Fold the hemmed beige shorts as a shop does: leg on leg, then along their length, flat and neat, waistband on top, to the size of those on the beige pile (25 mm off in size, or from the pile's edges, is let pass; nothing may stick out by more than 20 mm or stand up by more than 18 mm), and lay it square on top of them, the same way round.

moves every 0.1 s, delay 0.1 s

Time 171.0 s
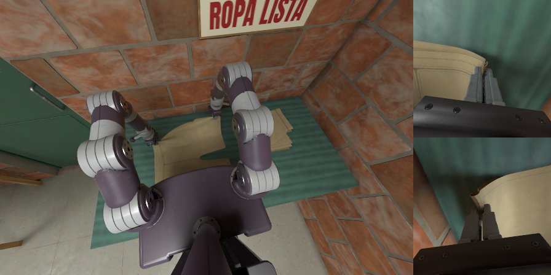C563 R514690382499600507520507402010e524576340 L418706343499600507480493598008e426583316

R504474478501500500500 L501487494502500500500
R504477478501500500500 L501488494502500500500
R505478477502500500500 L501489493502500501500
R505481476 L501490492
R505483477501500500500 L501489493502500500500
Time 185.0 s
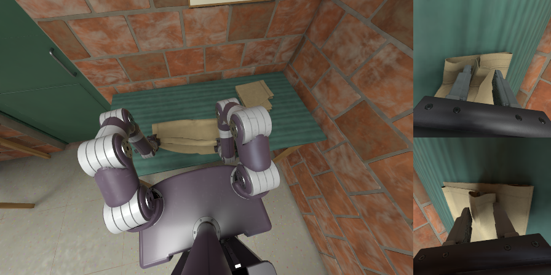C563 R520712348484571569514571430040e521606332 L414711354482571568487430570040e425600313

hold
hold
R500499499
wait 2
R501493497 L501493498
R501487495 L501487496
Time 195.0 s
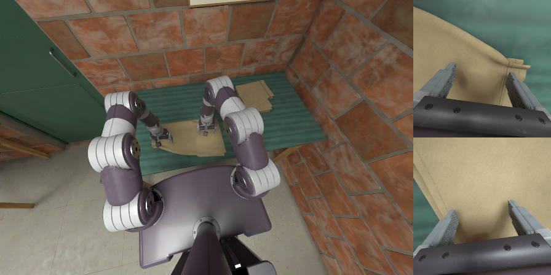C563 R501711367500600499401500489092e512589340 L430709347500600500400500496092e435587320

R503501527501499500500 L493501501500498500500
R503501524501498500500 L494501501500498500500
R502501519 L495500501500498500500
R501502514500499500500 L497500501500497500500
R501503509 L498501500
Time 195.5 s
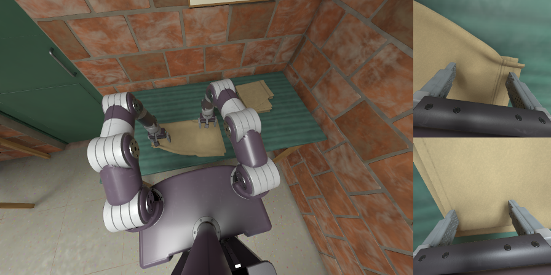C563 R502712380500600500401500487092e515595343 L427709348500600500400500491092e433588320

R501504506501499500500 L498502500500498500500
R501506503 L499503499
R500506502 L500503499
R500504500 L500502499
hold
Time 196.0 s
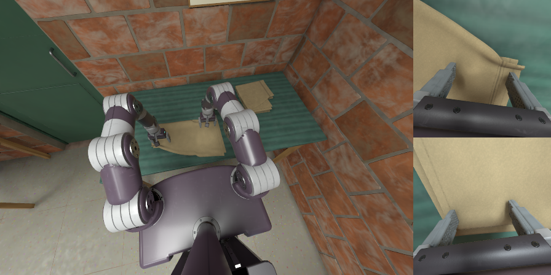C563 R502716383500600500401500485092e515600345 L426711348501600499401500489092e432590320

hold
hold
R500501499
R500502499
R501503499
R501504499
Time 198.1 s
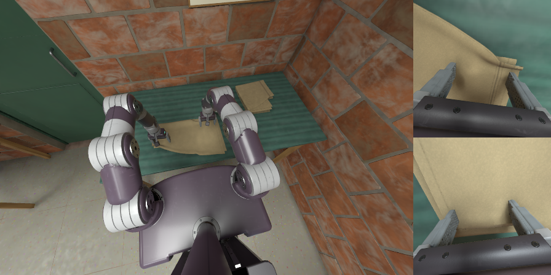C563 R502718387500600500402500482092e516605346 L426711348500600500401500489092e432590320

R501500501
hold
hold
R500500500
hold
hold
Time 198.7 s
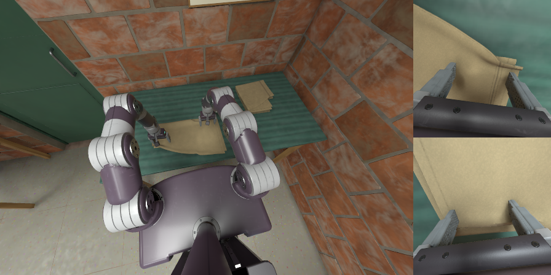C563 R502718388500600499402500481092e516606346 L426711348500600500401500489092e432590320

R501497499 L500502501
R501494499 L500504501
R500492499 L500505501
R500491499 L500504500
R500490499 L500503499
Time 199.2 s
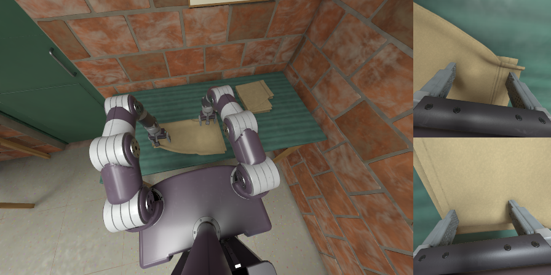C563 R502716388500600500402500481092e516604346 L426713349500600499401500489092e432592321

R500490499 L500503499
R500489499 L501502498
R500489498 L501501497
R499488498 L501501495
R499488498 L502501493
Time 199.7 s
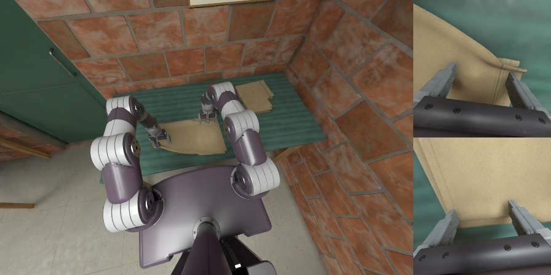C563 R502711388500600500402500481092e516599345 L426715348500600500401500489092e432593321

R499488497 L502501491
R498488496 L502501491
R497489495 L501501493
R496489494 L501500494
R496489493 L501501495
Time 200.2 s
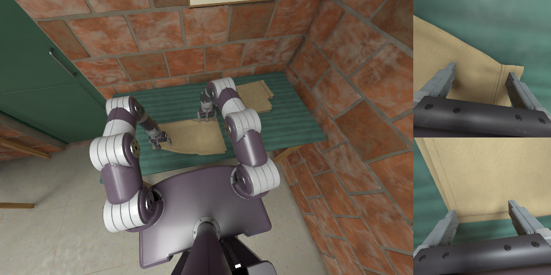C563 R501705387500600500402500481092e515593344 L427716345500600500401500489092e432593320

R495489493 L501502496
R495490493500499500500 L501502497
R495490492 L501502497
R495491492 L501503497
R494491492 L501503498
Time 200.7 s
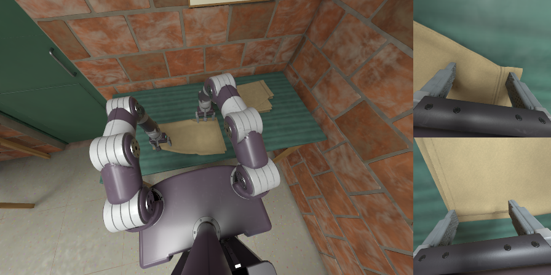C563 R498700383500600500402500481092e514587342 L427717344500600500401500489092e432593320

R495493492 L501503498500500500500
R495493493
R496494493
R496495494
hold
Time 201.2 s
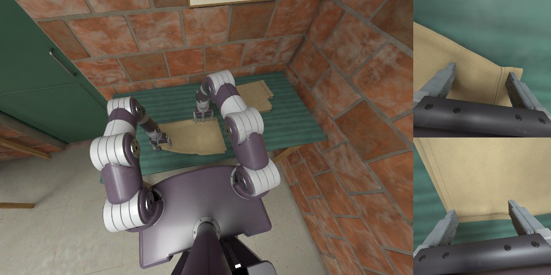C563 R495696380500600500402500481092e512583340 L427717344499600500401499489092e432594321

R499498498
hold
hold
L501499497
L501495497
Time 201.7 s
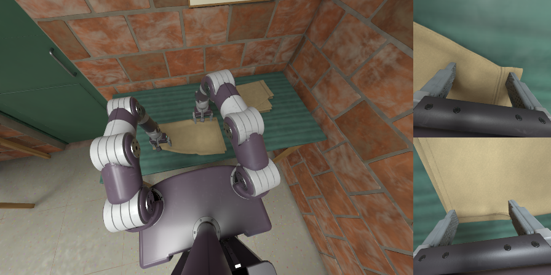C563 R495696379500600500402500481092e511583339 L427717344499600500401499489092e432594321

L500492498
L500489499
L500486500
L500485500
L499485500500499500500
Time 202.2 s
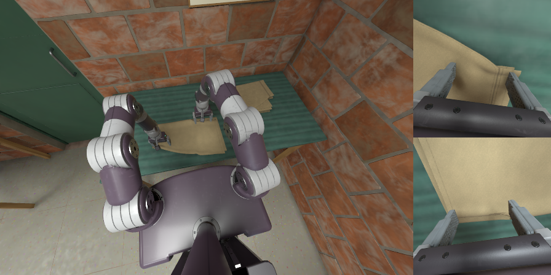C563 R495696379500600500402500481092e512582339 L427712343500600500401500489092e432589319

L498486500500499500494
L496485503500499500500
L494485504500498500493
L492485506500498500500
L490486508500498500496
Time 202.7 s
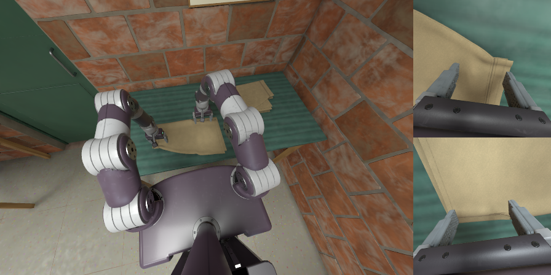C563 R495696379500600500402500481092e511583339 L425704345500600500401500486081e432583318

L488487509500498500500
L488488509500498500496
L488488510500498500500
L488490509500498500497
L489491508
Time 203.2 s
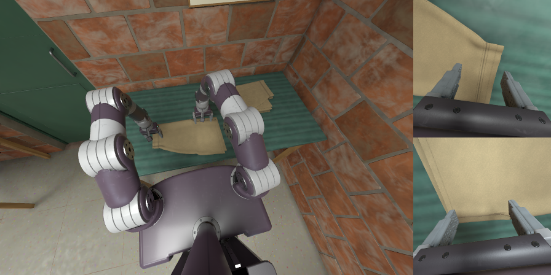C563 R495696379500600500402500481092e512583339 L418698350501600500401501483070e429580316

L491493507
L495496504
hold
hold
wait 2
B500501499
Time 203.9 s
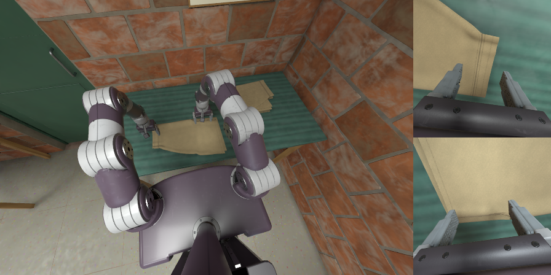C563 R495696379500600500402500481092e512582339 L415696353500600500402500482070e427580316

B502505491
B506512476
B511520460
L498500500 B515526447
B518531437
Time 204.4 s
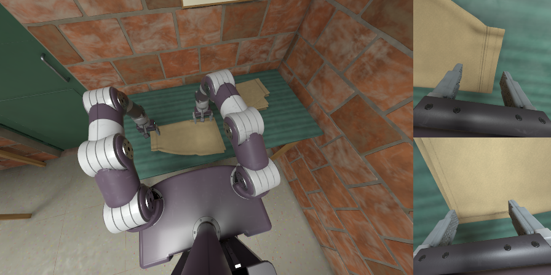C563 R494695379500600500402500480092e510583340 L414695353500600500402500482070e425580317

B519533432
B519533434
B517529440
B514524450
B510518463
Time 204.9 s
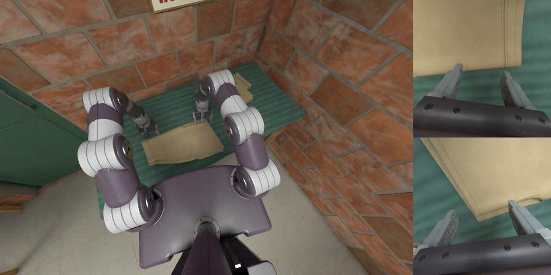C563 R495696379501600500402501481092e512583339 L415696353501600500402501482070e428580316

B505510481
hold
hold
hold
hold
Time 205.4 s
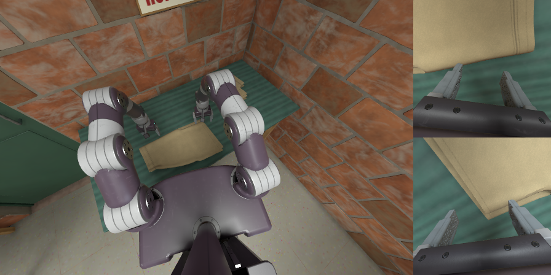C563 R495695379500600500402500481092e512582339 L415696353500600500402500482070e427579316

hold
hold
hold
R500499498
R495499492500499500500 L498499497500499500500
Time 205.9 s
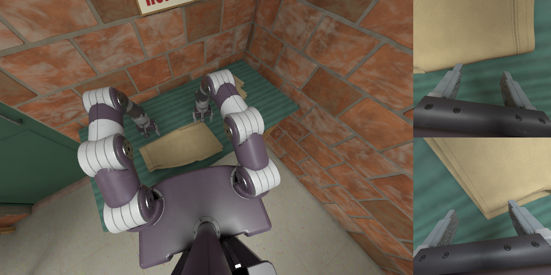C563 R495696379501600500402500481092e512582339 L415696353500600500402501482070e427580316

R490499486500498500497 L494499494500498500497
R487499482500498500500 L491500493500497500500
R484499479500498500500 L491500492500497500500
R483500477500497500500 L491500492500496500500
R482499476500497501494 L491499492500496500500
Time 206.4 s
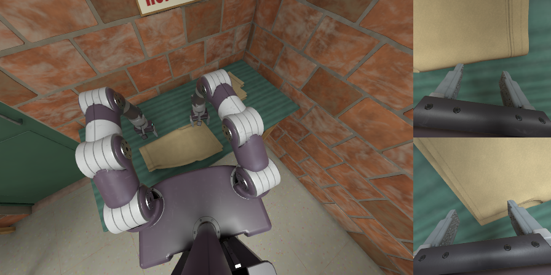C563 R489696372501600500402501478089e507580336 L412696351501600500402501478067e424579315

R481499475500497501500 L490500491500496501500
R479499474500497500497 L490501491500496501497
R478499473500496500500 L490501491500496500500
R477499472499496501496 L489501491500495500500
R475500471499496501500 L490501491500495500500
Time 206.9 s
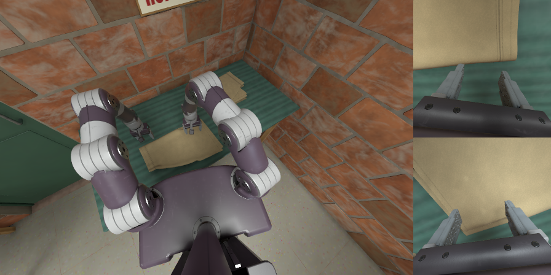C563 R478695359501600501404501472080e499577329 L406697346500600500404500471064e420579313

R474500472500496500496 L491501491500495501496
R473499472500496500500 L491502492500495501500
R472499472499496501496 L491502493500495500500
R471499472499496501500 L492502493500495500500
R470499473500496501497 L494503493500494500497
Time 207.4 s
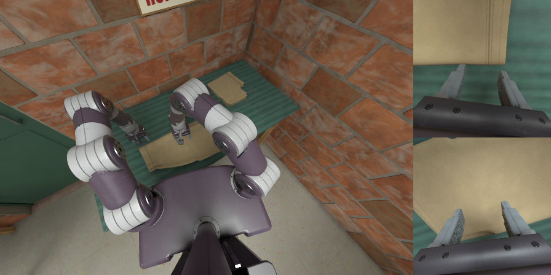C563 R464696344501600500406501465068e489577319 L401698342500600500408500462060e416580311

R467500472500496501500 L495504493500495500500
R465501471499496501497 L495504494501496499500
R464502470499496501500 L496505495501497499500
R464504470500496501497 L496507495501497499500
R464504471500496501500 L497508495501497498500
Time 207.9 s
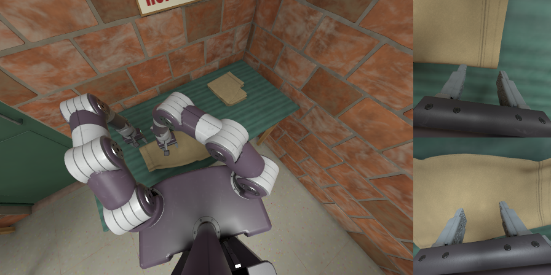C563 R446696328500600500409500458062e479580308 L397701339502600501411502454057e413582310

R465505472500496500497 L497509495501497498497
R468506474499496500500 L497509496501497498500
R471506476499496501497 L498509497501497498500
R474506480500496502500 L499508497502497499500
R479506483500497501500 L500507497501497499500
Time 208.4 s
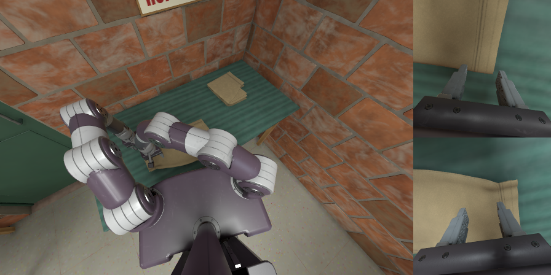C563 R428700314501600500413501451053e470589298 L395706338506600503414506449054e410586310

R484506487500497500500 L501505498501498499500
R488507490 L501504499501499499497
R490508493501498499500 L501503500501499500497
R492509494502499498500 L501502500500499500500
R492510495502499498500 L502502499
